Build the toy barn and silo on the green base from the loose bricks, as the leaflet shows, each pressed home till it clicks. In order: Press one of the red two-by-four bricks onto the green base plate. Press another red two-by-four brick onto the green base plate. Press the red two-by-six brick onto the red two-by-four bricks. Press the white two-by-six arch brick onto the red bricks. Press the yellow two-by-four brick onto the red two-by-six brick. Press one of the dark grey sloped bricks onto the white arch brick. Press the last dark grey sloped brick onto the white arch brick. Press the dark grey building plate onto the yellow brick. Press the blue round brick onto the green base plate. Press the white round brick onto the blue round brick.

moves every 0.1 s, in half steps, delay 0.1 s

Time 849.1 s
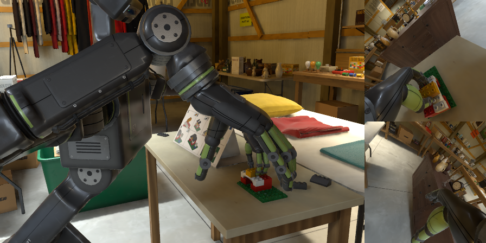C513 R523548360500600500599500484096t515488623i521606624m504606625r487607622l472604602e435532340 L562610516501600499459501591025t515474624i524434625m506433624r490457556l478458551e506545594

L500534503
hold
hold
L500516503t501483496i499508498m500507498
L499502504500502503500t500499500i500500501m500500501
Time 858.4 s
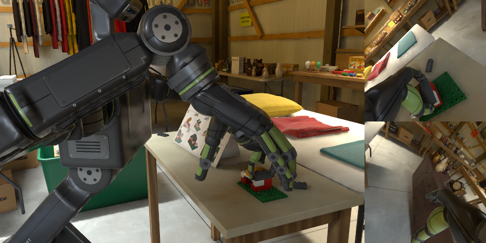C513 R524548360500600500599500484096t515488623i521606624m504606625r487607622l472604602e435531340 L566611508500600503407501464057t513490624i522418625m505418625r490457556l478458551e527552573

L497514500t501490500i500505500m500505500
L497502500t500501500i500499500m500499500
L497498500t500503500i500497500m500497500
Lt500505500i500495500m500496500
L499494501t501510500i500489500m501489500r500502504l500502504
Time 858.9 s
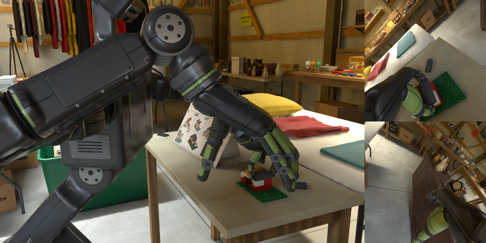C513 R524548360500600500599500484096t515488623i521606624m504606625r487607622l472604602e435531340 L566610508499600503407500464063t512493624i523415625m505415625r490457556l478458551e527552573

L499488501t502507500i501493500m501492500r500501504l500501503
L499472501t502503500i501497500m501496500r500502507l501502506
L504458501499502499500l501500503e503474506
L528452505499516499500t501499500r500500504l500500503
L558456509497534500500r500500502l500500502
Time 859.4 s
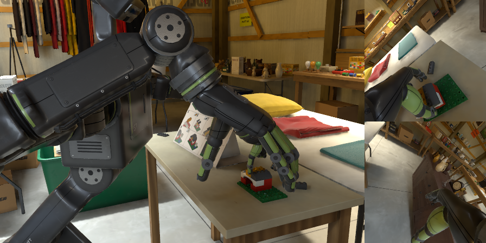C513 R524548360500600500599500484096t515488623i521606624m504606625r487607622l472604602e435531340 L567604508499600503406500467078t515500624i524407626m506407625r490460563l479460556e528549573

L585476512499550501500r500500502
L599500515497558500500t500499500
L602528515497560500500r500500501l500500501
L592546514497554497500r500500501e504510493
L560552510497534497500e505510491
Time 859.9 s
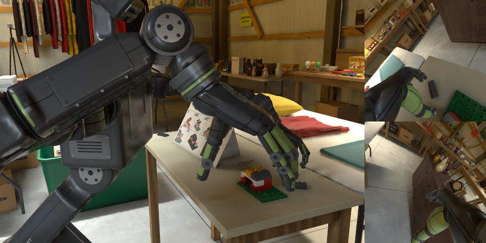C513 R524548360500600500599500484096t515488623i521606624m504606625r487607622l472604602e435531340 L591604511499600502401498514077t515499624i524408626m506407625r490460565l478460559e525544578

L524548507497514497500l501501501
L503528503
L499508501
hold
hold
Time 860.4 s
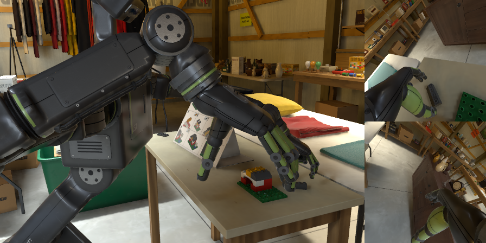C513 R524548360500600500599500484096t515488623i521606624m504606625r487607622l472604602e435531340 L597612512500600500403500525076t515499624i524408626m506407625r490460566l479461560e526547576

L500506503
L499516504
L497526503
L499530501
L499528501
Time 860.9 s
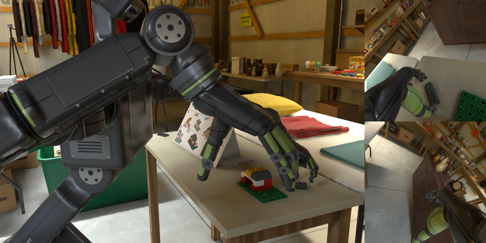C513 R524548360500600500599500484096t515488623i521606624m504606625r487607622l472604602e435531340 L597616512500600500403500525076t515499624i524408626m506407625r490460566l479461560e526548576

L499520501
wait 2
L499498501
hold
Lt500494500i500504500m500505500
L499500501
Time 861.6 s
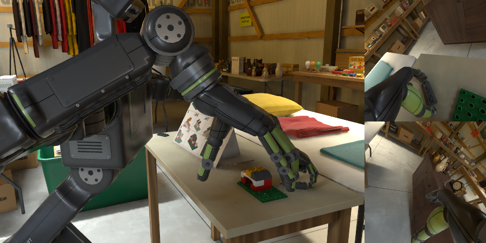C513 R524548360500600500599500484096t515488623i521606624m504606625r487607622l472604602e435531340 L597620512500600500403500525076t515499624i524408626m506407625r490460566l479461560e526551575

L499502501t500495500i500504500m500505500
Lt500495500i500504500m500505500
Lt500495500i500504500m500505500
Lt500495500i500504500m500505500
Lt500501500i500504500m500499500
Lt500499500i500499500m500501500
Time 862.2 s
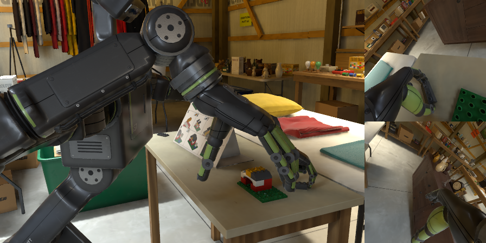C513 R524548360500600500599500484096t515488623i521606624m504606625r487607622l472604602e435531340 L597621512500600500403500525061t515491624i524415626m506415625r490460566l479461560e526551575

L499496501t501485499i500505500m500506499r500500499l500500499
L499478501t502471496i499511499m500513498r500500497l500500497
L499456501t502464492i499517498m500518496
L499440501t502466493i499517498r500500497l501500497
L492432503500498500500t502465492i499519498m499520496r500500497l501499497
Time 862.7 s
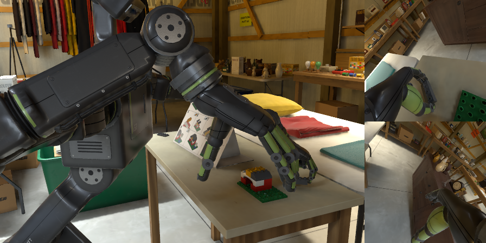C513 R524548360500600500599500484096t515488623i521606624m504606625r487607622l472604602e435531340 L597615512500600500403500525058t515488624i524416625m507416625r490460563l479461557e525549576

L465428511500486500500e486468523
L435430521500472500500r500500497l500500498e474466536
L407448530500458500500m500519496r500500497l500500498
L392470535499450501500
L386490538499446501500r499499498l500499498
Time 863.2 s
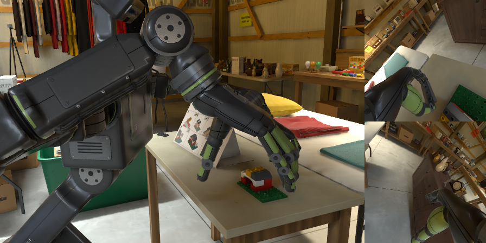C513 R524548360500600500599500484096t515488623i521606624m504606625r487607622l472604602e435532340 L581598517501600500400501501058t515489625i524416625m506416625r491460559l479460553e520542584

L389504535501446501500
L416518527501460501500
L447526518500474503500r500499499l500499499
L475520509
L492508503501496501500
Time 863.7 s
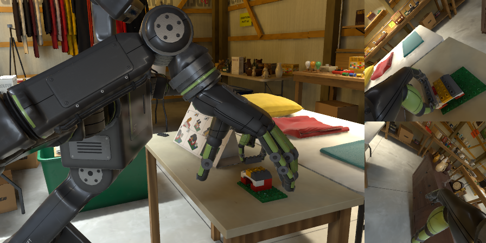C513 R524548360500600500599500484096t515488623i521606624m504606625r487607622l472604602e435532340 L559601524500600500406500465057t515489625i524416626m507416625r490459557l478459551e513544589

Lr500499499
hold
L500500500
L501508499501502501500
L503518500e504502496
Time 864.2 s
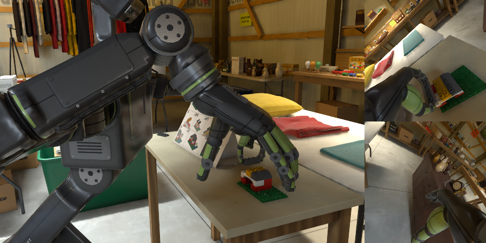C513 R524548360500600500599500484096t515488623i521606624m504606625r487607622l472604602e435532340 L559602524500600501406500465057t515489625i524416626m507416625r490458556l478459551e514545588

L501522499e504498498
L501522499e504504496
L503514494
L501508493
L501506496
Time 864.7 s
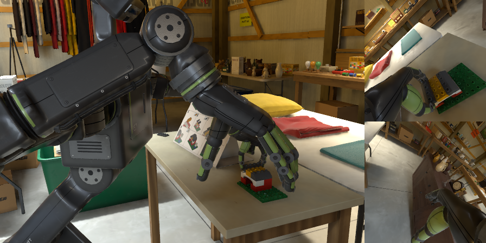C513 R524548360500600500599500484096t515488623i521606624m504606625r487607622l472604602e435531340 L560607523500600501406500465057t515489625i524416626m507416625r490458556l478459551e515546587

L500508500
L499506501
L499506501
hold
hold
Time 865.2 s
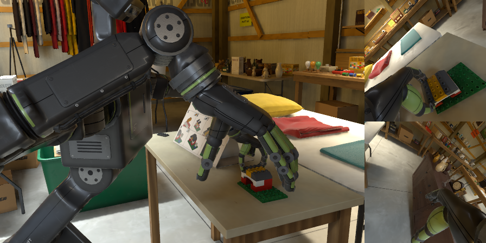C513 R524548360500600500599500484096t515488623i521606624m504606625r487607622l472604602e435531340 L560609522500600501406500465057t515489624i524416625m507416625r490458556l478459551e516547586

hold
L500512503497500500500
L499518504t504464492i498518498r500499499
L497524506497500500500
L497532506496500502500
L497534506t503464492
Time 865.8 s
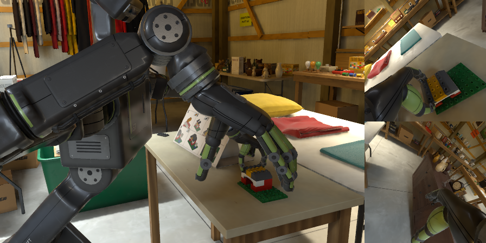C513 R524548360500600500599500484096t515488623i521606624m504606625r487607622l472604602e435531340 L560609522501600499406501465057t515489624i524417625m507417625r490457556l478459551e515547587

L497532506499500501500
L497534506
hold
hold
hold
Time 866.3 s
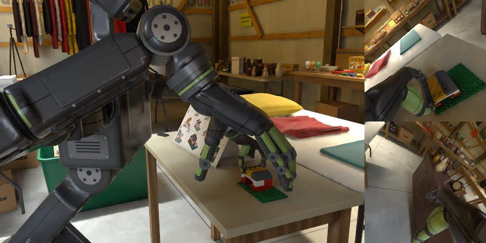C513 R523548360500600500599500484096t515488623i521606624m504606625r487607622l472604602e435531340 L560610522503600497406502466057t515490624i523417625m507417624r490457556l478459551e514548588

L497514506t502472495i499512499m499513498
L496502504t500490500i500504500m500505500
L496500504t500501500i500499500m500499500
L496500504500500503500t500503500i500497500m500497500
L497496503t500504500i500495500m500495500
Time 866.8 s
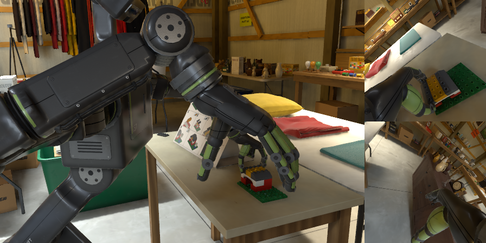C513 R524548360500600500599500484096t515488623i521606624m504606625r487607622l472604602e435531340 L560610523501600498406500466061t515492624i524416625m507416625r490457556l478459551e513547588

L499490501t499509499i500491500m500491500r500502504l500500503
L499482501t500506500i500495500m500494500l500501503
L499478501t500502500m500498500r500502507l501502506
L500468500i500501500l500501504
L501460501l500500503
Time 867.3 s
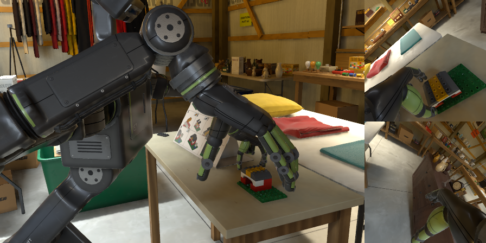C513 R524548360500600500599500484096t515488623i521606624m504606625r487607622l472604602e435531340 L560606523500600497406499466075t515499624i524408625m507408625r490459562l479460556e513546588

L499472501r500500502l500500502
Lr500500502
Lr500500502
Lr500500502l500500501
hold
Lt500501500i499498500m499506499
Lt500506500i496493500m498525491
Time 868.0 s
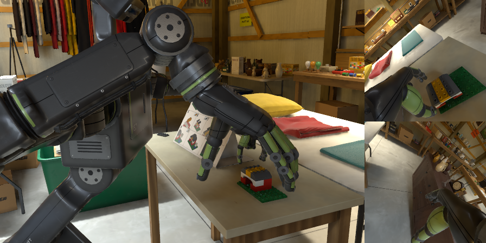C513 R524548360500600500599500484096t515488623i521606624m504606625r487607622l472604602e435531340 L560602523500600498406499466074t515498624i524409625m507409625r490460566l478460559e513544589

Lt500511500i494489500m499539473
Lt500512499i493490499m500538460
Lt500508498i496493498m499521462
hold
Li498498499m501502491
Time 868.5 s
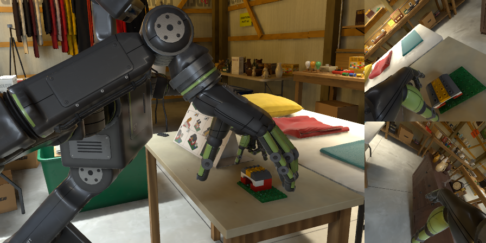C513 R524548360500600500599500484096t515488623i521606624m504606625r487607622l472604602e435531340 L560602523500600498406499466070t515511624i517397625m505455585r490460566l478460559e513544589

Lt500501500m500501497
hold
L500496503t500491502i499504501
L500474503500502500500t500483501i499512501
L499448501500504500500t500486501i500511500
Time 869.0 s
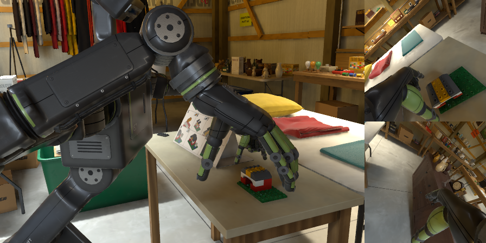C513 R524548360500600500599500484096t515488623i521606624m504606625r487607622l472604602e435531340 L560602523500600498406499466068t515511623i515398625m506457575r490460566l478460559e513544589

L492418506500510500500t500491497i500508498l501501500e486464514
L489396512503520500500t500496496i500501499e475452523
L482388519503532500500t500497498i500502500
L475390523501542501500t500492501i500509501m501500498r500500498l500500499
L471400530501552501500t499500500i500502498m500500499r499500500l500500501
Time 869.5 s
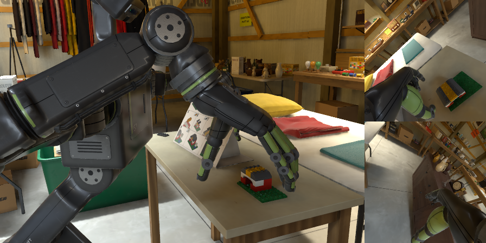C513 R524548360500600500599500484096t515488623i521606624m504606625r487607622l472604602e435531340 L558579525500600499402500480045t515494621i515410625m506457575r490460566l479461559e507535594

L467416535500560500500t500495502i500506500m500500499r500500499l500500499
L467436535500564500500t501489500i501511499m500500497r500500497l500499498
L468454533500564500500t500504499i500497497m500500501r500500501l500500501
L474472530500554500500t500503500i500497499m500500501r500500501l500500501
L479488524500542500500t500498500i500501500m500500499r500500499l500500499
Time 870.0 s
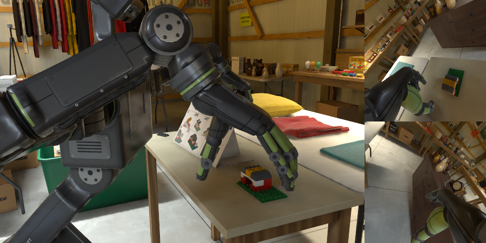C513 R524548360500600500599500484096t515488623i521606624m504606625r487607622l472604602e435531340 L549558534500600500406500535031t515485623i515422624m506457572r490460564l479461558e485532603

L488496513501524501500t501488500i501512500m500500497r500500497l501500497
L497498503500508500500t501489499i501510499m500500497r500500497l501499497
L501500501m500500497r500500497l501499498
Lm500500497r500500497l500500498
Lt500501500i500499500m500500497r500500497l500500498
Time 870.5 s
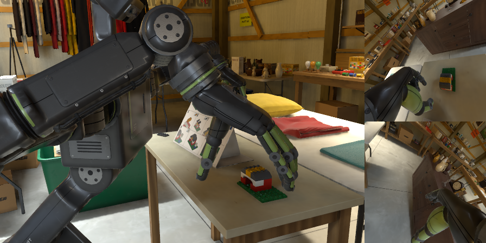C513 R524548360500600500599500484096t515488623i521606624m504606625r487607622l472604602e435531340 L546557537500600500415500553022t516479622i516428623m506457570r490460562l479460556e478532605

Lt500501500m500500497r500500497l500500498 B500504505
Lm500500497r500499497l500499498 B500510515
Lm500500497l500499498 B500518526
Lm500499497l500499498 B501526537
L502502507r499499499 B501533548
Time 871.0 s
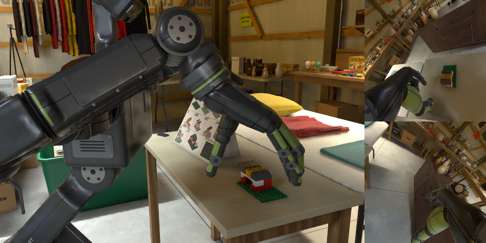C513 R529548366500600501599500488096t515488623i521606624m504606625r487607622l472604602e441531343 L544556545500600500413500549022t516479622i516427623m506457565r490459558l478459552e473532610

Ll500499499 B500540557
Lm500499499r500499499 B499545564
Lr500499499 B499549570
Lr500499499 B499551573
Lr500499499 B498553576
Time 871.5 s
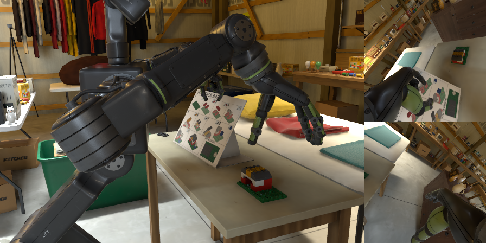C513 R554548410500600500599500510096t515488623i521606624m504606625r487607622l472604602e473531368 L528557587500600500404500528023t516479622i516427623m506455563r490458556l478458551e444532634

B498554578
B498553576
B499551574
B499548570
B499544564
